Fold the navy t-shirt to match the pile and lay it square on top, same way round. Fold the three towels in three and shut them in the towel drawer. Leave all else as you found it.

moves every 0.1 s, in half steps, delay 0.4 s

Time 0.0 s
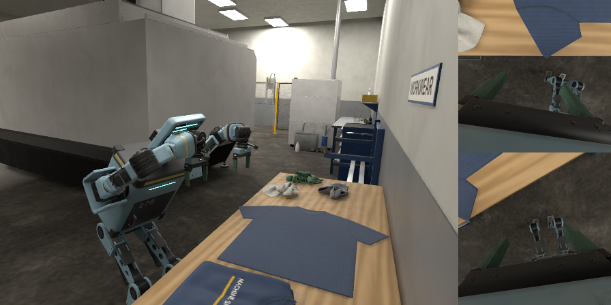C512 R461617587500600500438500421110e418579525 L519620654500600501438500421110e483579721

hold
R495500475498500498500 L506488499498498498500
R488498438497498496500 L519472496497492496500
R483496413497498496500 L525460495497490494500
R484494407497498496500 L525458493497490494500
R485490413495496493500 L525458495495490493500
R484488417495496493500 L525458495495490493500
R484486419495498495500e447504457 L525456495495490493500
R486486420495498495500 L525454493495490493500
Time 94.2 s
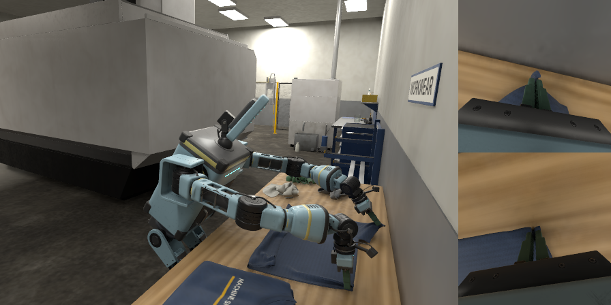C512 R603669469514599493459500409007e519606475 L676658566559577473459500409003e590607634

R481478506499500494500 L460462515505500509500e502470533
R483480506497500494500 L460466517505500511500e502470529
R481482508497500494500 L460466517505500511500
R481484508499500494500 L457470519503500508500
R481484508497500494500 L457472519503500506500
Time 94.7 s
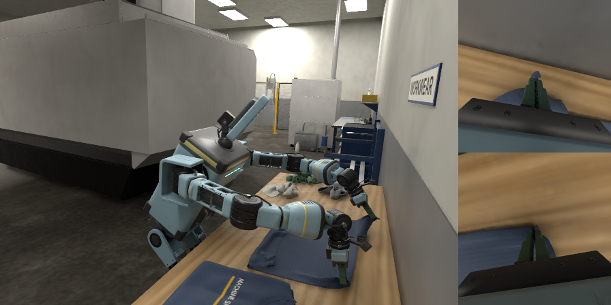C512 R599664471518598492459500409006e513603469 L669650569554580476459500409003e591602641

R481486510497500492500 L457472519
R481488510497500492500 L455470520502500502500
R479490507495500491500 L453472522501500504500
R479490509495500491500 L451472522e493482537
R479490509497500492500 L451476524e493482535
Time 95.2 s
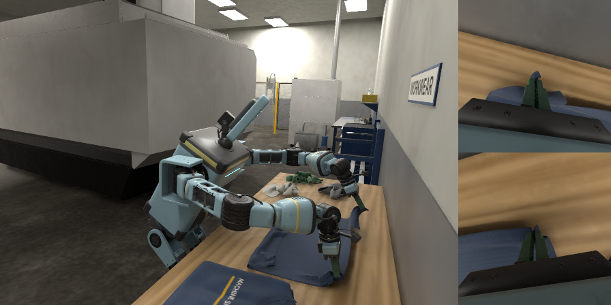C512 R594659473524596489459500409006e506600463 L657641573548585478459500409003e591596650

R479492509497498492500 L451480524502500502500e491486537
R479494509495498491500 L449484524501500504500e492490533
R479494509495500491500 L449486524e492494529
R479496509497500492500 L448494526502500502500e489494535
R481498508495500489500 L450500526500500500500
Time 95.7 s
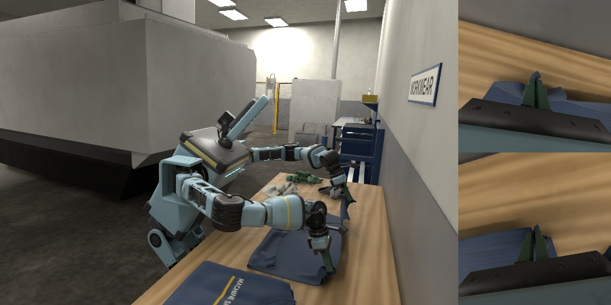C512 R588656475532594485458500409006e498599458 L644633579546586479459500409003e590592661

R479502507495500489500 L448508526499500496500
R479506509495500489500 L446520525499500494500
R479504507496500487500 L446524525499500494500
R479506507494500487500 L448532526497500496500
R481506506493500489500 L450534526497500496500
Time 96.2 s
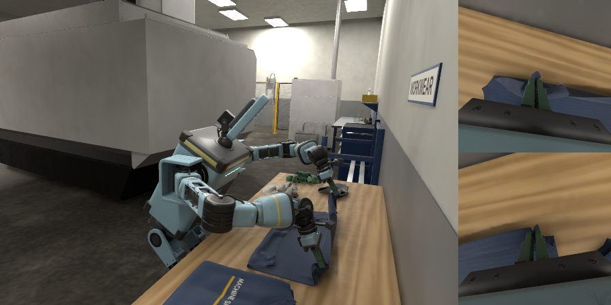C512 R583655478541589481459500409006e491598454 L630630586545587479459500409003e587590670

R483508508495500489500 L453536524499500494500
R485508506496500487500e483506494 L459536521499498494500
R487508504495500489500e485504494 L463536517e491510521
R487508504495500491500e487504494 L466536516498500498500
R489510505495500491500e488510496 L470536516
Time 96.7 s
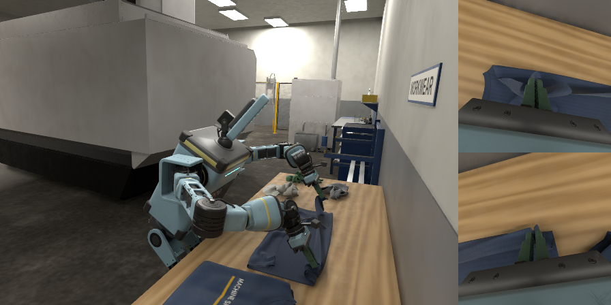C512 R577656480550583477459500409006e485601451 L615637593549584477458500409003e583595681

R490512503495500491500 L472540515
R490512503497500492500 L474542513
R490514503497500492500 L476546513500500498500
R494514503495500491500 L478546511
R494514501495500491500 L483544508
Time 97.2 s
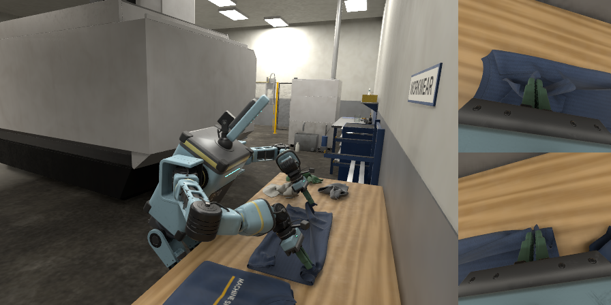C512 R573659481558577473459500409006e481603450 L604647598552582476459500409003e580598687

L491528505
hold
R500500500
hold
hold
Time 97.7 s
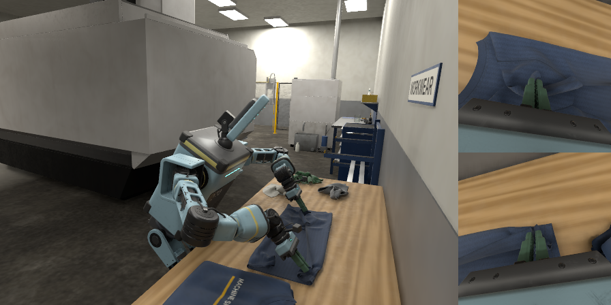C512 R571662482565570470459500409006e478607450 L598659601553582476459500409003e578604689

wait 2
R500498500500500500516 L498496500500500500519
R500496500500500500538 L498494502500500500540
R498492500 L498492502500500502500
R496490501 L498490502501500504500
R496488501503500506500 L498486502503500506500
R496486501506500513500 L496484499505500511500
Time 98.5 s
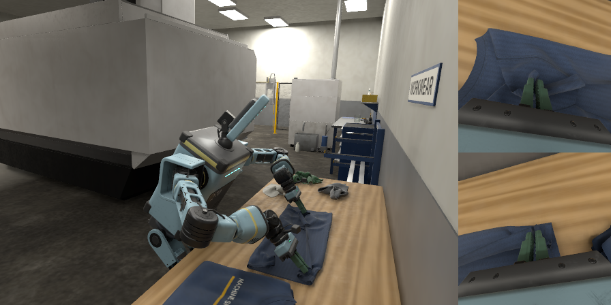C512 R571662482565570470459500409008e478607450 L598660601553582476459500409013e578605689

R496480503508500515500 L496482501506500513500
R493474505508500515500 L496478501506500513500
R491468505506500517500 L494474501505500511500e505476495
R490468503506500517500 L494472503504500513500
R490468503509500521500e508464501 L496470503508500517500
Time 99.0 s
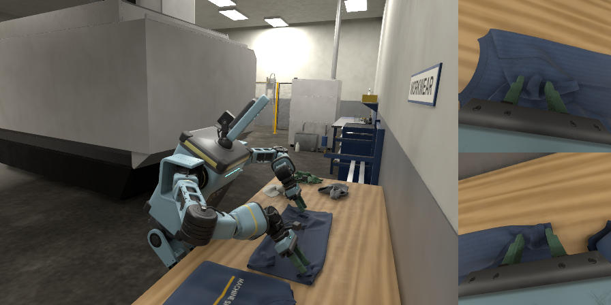C512 R570659482562574472459500409044e478605449 L597657602548585478459500409043e578603689

R487466504513500528500 L494470503510500519500
R483462508514500530500 L492466503510500519500
R478460511514500530500 L491464505509500521500
R476456511512502530500 L491460505509500521500
R476454511512502532500 L491460505511500522500
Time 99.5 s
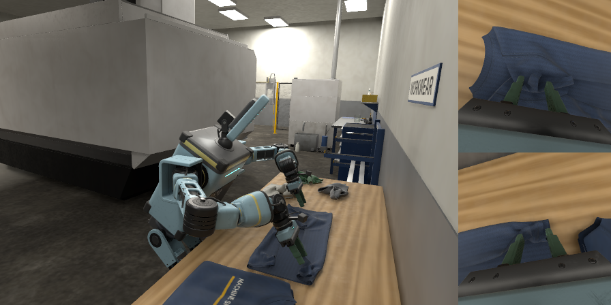C512 R567651483549585478459500409044e479597449 L596649602537591483459500409043e579597688

R474450513514500532500 L493456505511500522500
R474450513515500528500 L493456505510500519500
R483468508508500517500 L494472503504500513500
hold
hold
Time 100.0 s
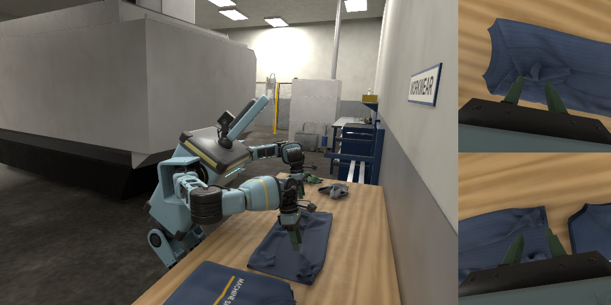C512 R561640486522597489458500409044e484590451 L593639604519598492459500409043e581592684

hold
hold
hold
R500502500
hold
hold
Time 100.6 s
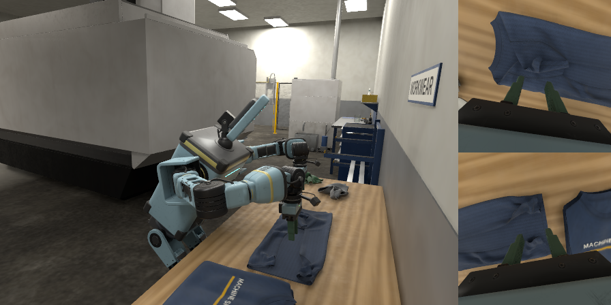C512 R558633488509599496459500409044e486587453 L593633604509599496459500409043e582589682

hold
R513516492503500508500 L509516495506500513500
R526532485506500515500 L515534490511500524497e516508468
R533540482508500519500 L520542486513500528500e519512458
R531538482508500517500e542508519 L520540488512500530500e517510460
R528536483508500517500 L517536490512500530500e518514452
R530532484508500517500 L518534488513502528497
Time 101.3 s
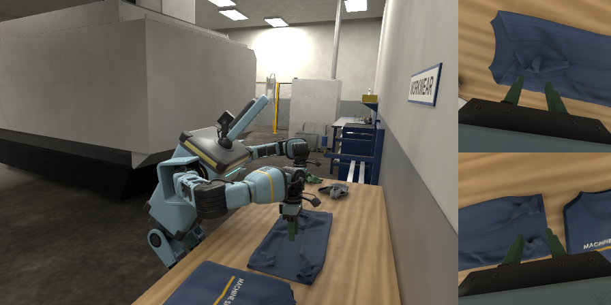C512 R559634487507600497459500409044e488587453 L593634604506600497459500409043e583590680

R530540484508500519500 L516540488513502528500
R533536482508500517500 L518536488513500528500
R530536484508500517500 L518536488515500528500
R528534483506500517500 L518536488515500528497e510514437
R530534484506500517500 L520536488513500528500e509506433
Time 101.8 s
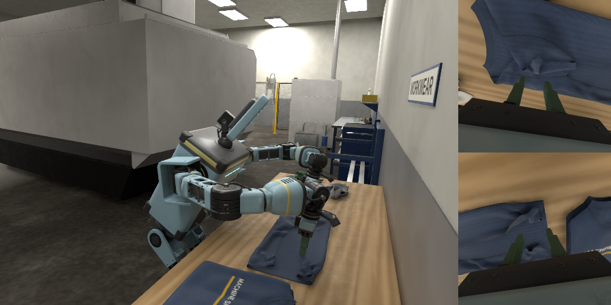C512 R567645483489599505459500409044e499591459 L598645601478597510459500409037e588594668

R530532484506500515500 L518532488511500526500e507506430
R517522490505500509500 L511518493508500515500
hold
R498498500498500500500 L498500502500500500500
hold
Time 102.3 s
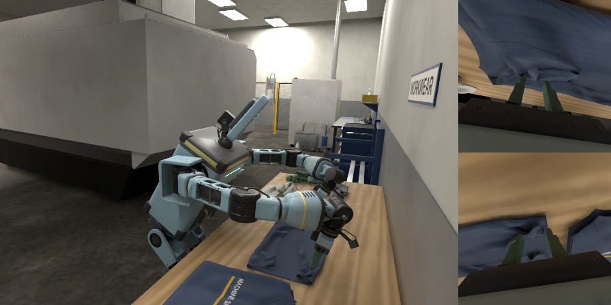C512 R576654478473595512459500409044e514597470 L604655598453586521459500409034e591598651

R500504500 L500504500
R492516501 L496516501e500494502
R481528506 L487528506e499494510
R477530505 L483530508e501504510
R481526506 L485528506e498506512
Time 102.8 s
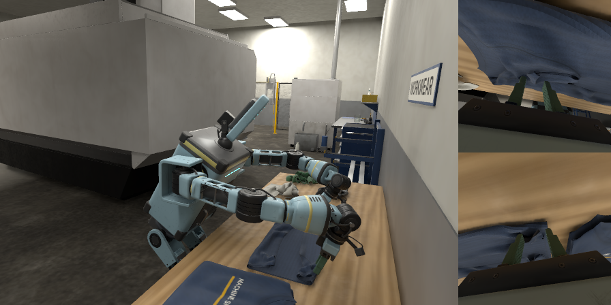C512 R578657477469594514459500409044e519599475 L605657597447581524459500409034e591599646

R487518504 L491522505
R492512503 L496514503
hold
R500502500 L498502500
R500500500500500500490 L498500500500500500494
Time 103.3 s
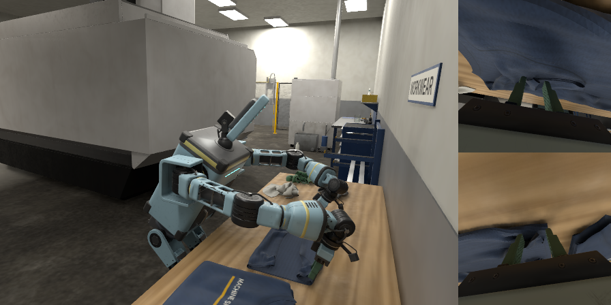C512 R574663478469594514459500409044e515602471 L602664598447581524459500409034e591600647

L500500500
R500500500
hold
hold
hold
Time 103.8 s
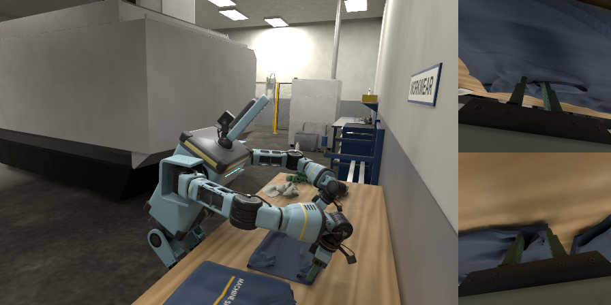C512 R573665478469594514459500409040e514603470 L601666599447581524459500409028e591600648

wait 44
R500500500500500500490 L500500500500500500490
L500500500500500500490
L500500500500500500490
L500500500500500500503
hold
hold
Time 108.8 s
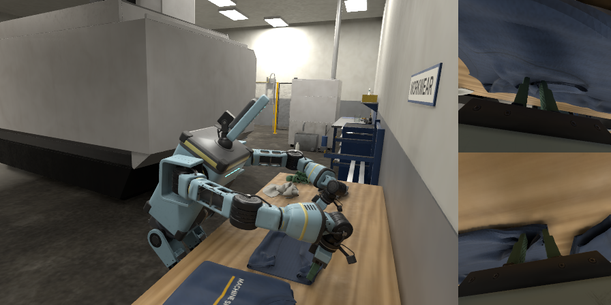C512 R573665478469594514459500409025e514603470 L601666599447581524459500409018e591600648

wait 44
R500500500500500500490 L500500500500500500493
hold
hold
hold
hold
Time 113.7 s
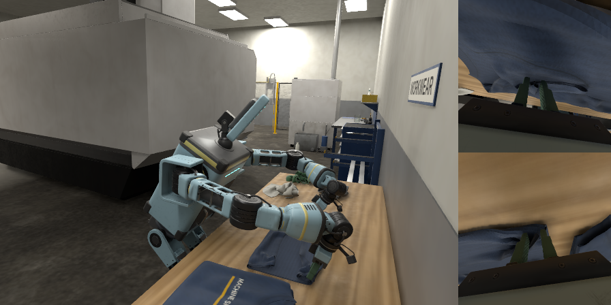C512 R573665478469594514459500409024e514603470 L601666599447581524459500409021e591600648

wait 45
R500500500500500500493 L500500500500500500493
R500500500500500500493 L500500500500500500493
L500500500500500500495
R500500500500500500495
hold
hold
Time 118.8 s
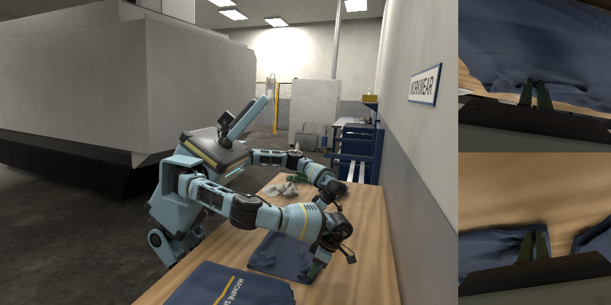C512 R573665478469594514459500409005e514603470 L601666599447581524459500409005e591600648

hold
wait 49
R498488500495500489500 L498482502494500487500
R494476501491500477500 L494462503489500474500
R489470505488500470500 L489456505486500468500
R489476505487500472500 L487462506486500470500
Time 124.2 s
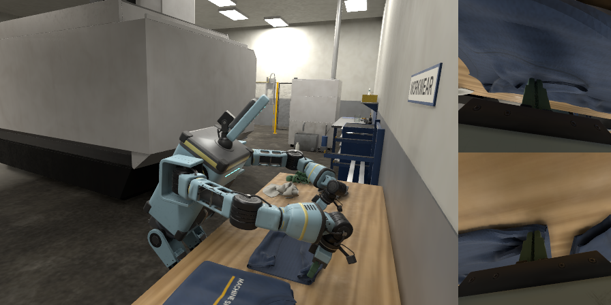C512 R573665478469594514459500409003e514603470 L601666599447581524459500409003e591600648

R492482503489500472500e450480465 L489472507485500472500
R492488503489500472500 L489482507487500472500
R490492503487500472500 L485488508487500472500
R488496502487500472500 L483494510487500472500
R485498504489500472500 L480496514487498472500e482486548
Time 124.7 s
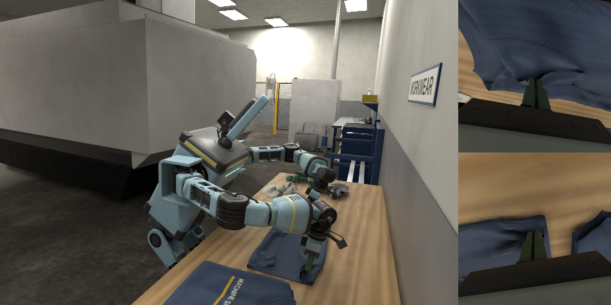C512 R571659479490599504459500409003e503599461 L598657600468594514459500409003e590593660

R485498504489500474500 L478498513487498472500
R487498504487500472500 L480498512487500472500
R488498502487498472500 L482500512487500472500
R488502502489500474500 L485502510491500477500
R488506502489500476500e467506490 L487506508492500483500
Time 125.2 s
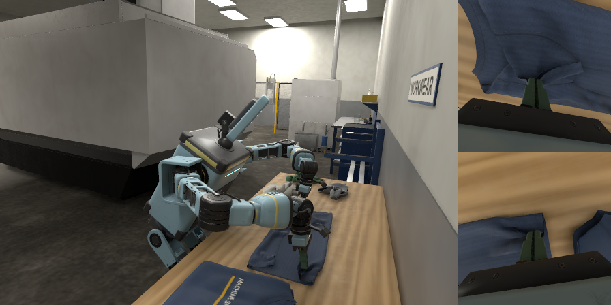C512 R568657480517598493458500409003e489597453 L594654602494600503459500409003e586589674

R490512503489500476500e473504492 L489514507492500485500
R492514503489500476500e473512492 L489520507494500485500
R492518501489500476500 L491524507494500485500
R492520501491498479500 L493524505494500485500
R494514501494500487500 L498514502495500489500
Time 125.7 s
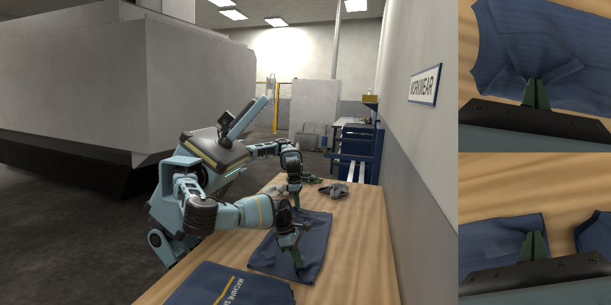C512 R564658481540590482459500409003e479598449 L589655605516598493459500409003e581590684

R498504502499500494500
hold
hold
hold
hold
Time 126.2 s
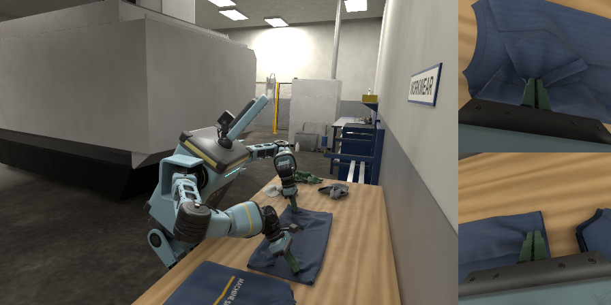C512 R562662481555580475459500409003e473602448 L587660606527595488459500409003e579593687

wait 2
R498502500498500500500 L491502505502500502500
R496502501498500498500 L483504508501500506500
R496502503499500496500 L483504508503500506500
R498502502499500496517 L489502505503500504516
hold
R500500500 L498500500500500502500
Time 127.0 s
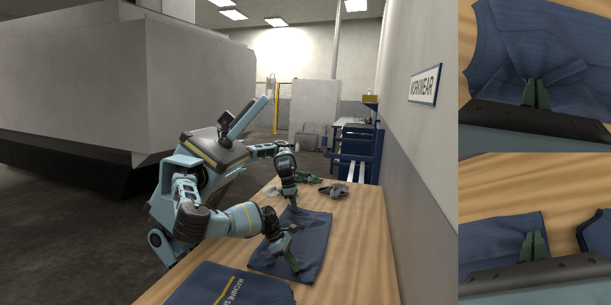C512 R562662481555579475459500409003e473603448 L586660607527596488459500409003e579593688

hold
R500500500500500500520 L500500502500500500521
R500500500
L500500500
hold
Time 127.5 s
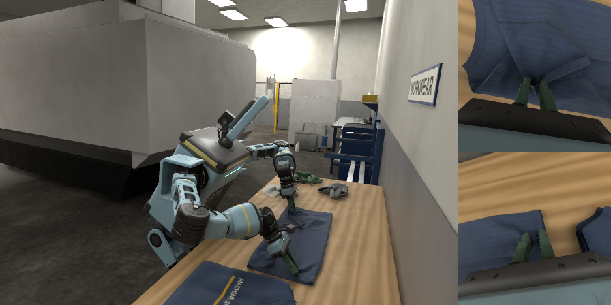C512 R562662481557578474459500409020e472604448 L583661608523597490459500409019e579593688

R500498500500500502500 L500498500
R498486502503500508500 L500486500503500506500
R496470503508500517500 L500470502505500511500
R491454505509500521503 L500456502505500511500
R491446507509500521500e504482499 L499448504506500513500e498470498
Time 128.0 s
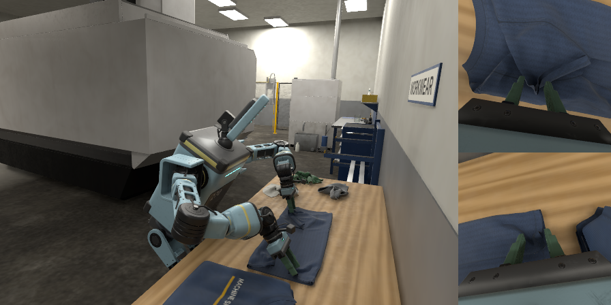C512 R562662481557578474459500409040e472604448 L583661608523597490459500409040e579593688

R489448511511500524500e516462504 L501450504504500513500
R486456512511500526500e520456505 L505456505505500511500
R486454518509500523500e521464507 L509458505505500509500
R481458524511500524500 L514458504505500509500
R479456525511502524500 L518458504505500509500
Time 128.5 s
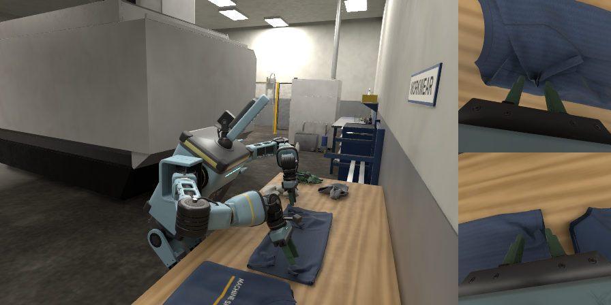C512 R559652483543588481459500409043e473599448 L584650608513599494459500409040e579589688

R476460531511500526500 L519462507505500509500
R475458535511500526500 L523462507503500508500
R473462535509500523500 L523466507503500508500
R483476522506500513500 L514480504503500506500
L504494501
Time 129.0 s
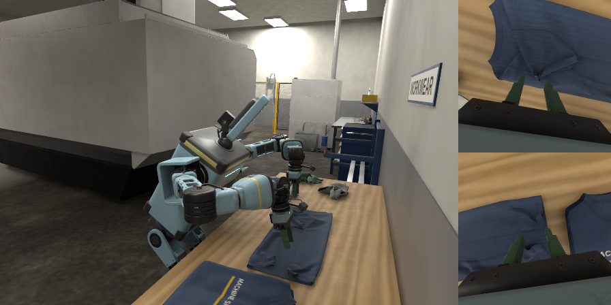C512 R554640489522597490459500409043e479589450 L587639610505600498459500409040e579584687

R500500500
hold
hold
hold
hold
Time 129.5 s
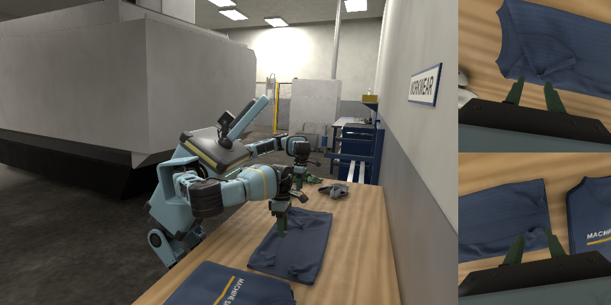C512 R550633495509599496459500409043e483586452 L591633611500600500459500409040e579582686

B500503500
B499506500
B499510500
B499513500
B499515500
B499518500
B499521500
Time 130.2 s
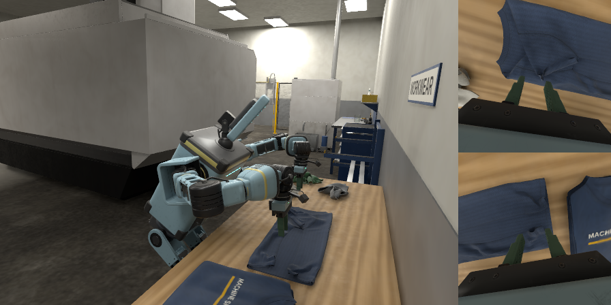C512 R551633496509599496459500409043e483586453 L592633612500600500459500409040e579582687

B499524500
B498526501
B498528501
B498531500
B498533500
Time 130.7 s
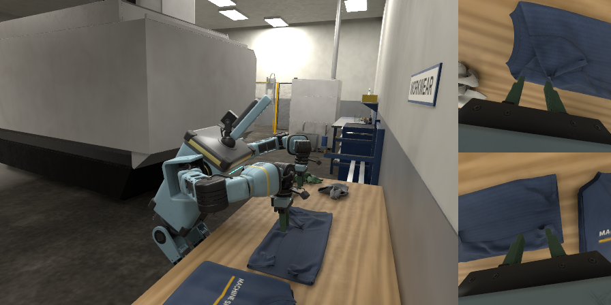C512 R554633505509599496459500409043e487586461 L595633621500600500459500409040e583582695

R502500500500500502500 B498534500
R500500500 B498535500
B498536500
B498538500
B497539501
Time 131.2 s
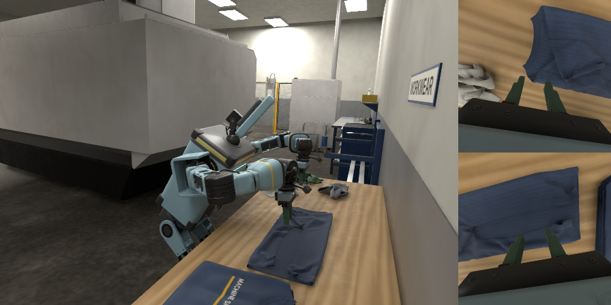C512 R560633521509599496459500409043e493586476 L601633637500600500459500409040e588582710

B497539501
B498539500
B498539500
B498538500
B497538500
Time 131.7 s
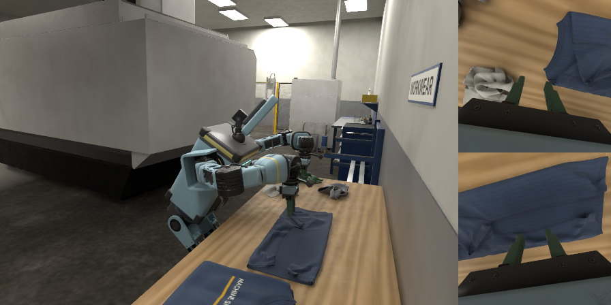C512 R568633541509600496459500409043e500586495 L609633657500600500459500409040e595582730

B497537500
B498536501
B498535501
B498533500
B498531500
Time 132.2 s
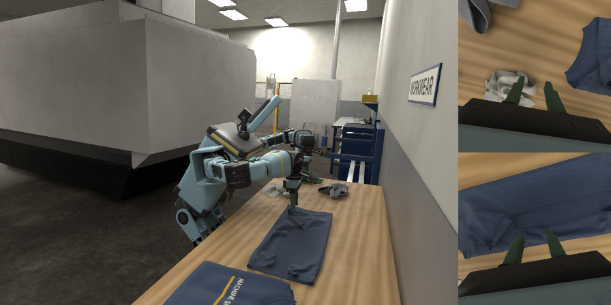C512 R575633561509600496459500409043e508586515 L616633677500600500459500409040e603582750

B498529500
B498527500
B499525500
B499523500
B499520500
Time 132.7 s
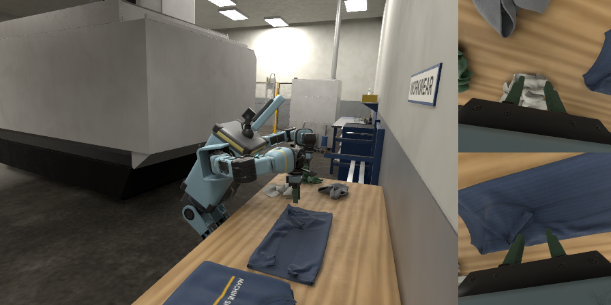C512 R582633578509600496459500409043e515586533 L623633694500600500459500409040e609582767

B499517500
B499513501
B499510501
B499508500
hold
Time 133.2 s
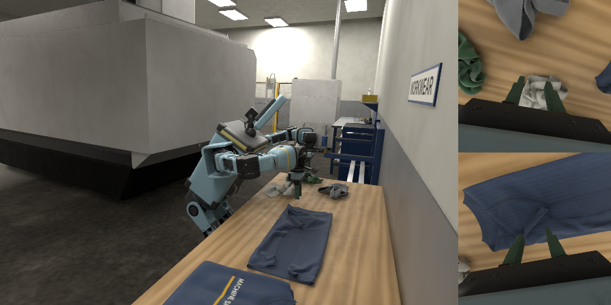C512 R586633590509600496459500409043e520586545 L627633706500600500459500409040e614582780

B500502500
hold
hold
hold
R498500514499488504500 L511500465498512498500
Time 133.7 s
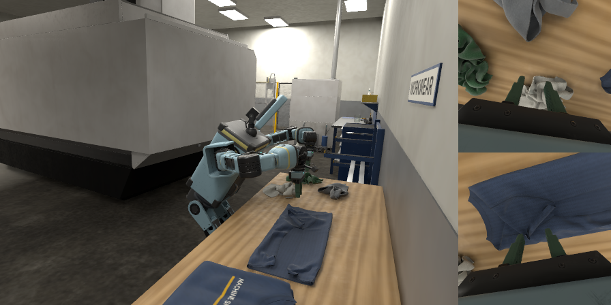C512 R588633594509600496459500409043e521586550 L629633710500600500459500409040e616582785

R497500526501474508500 L519500430495526495500
R498502528501470510500 L523502418495530495500
R498502528501472510500 L522502420495530495500
R496502532501470510500 L520502424495530495500
R496502532501470508500 L518502426495530495500e517494444
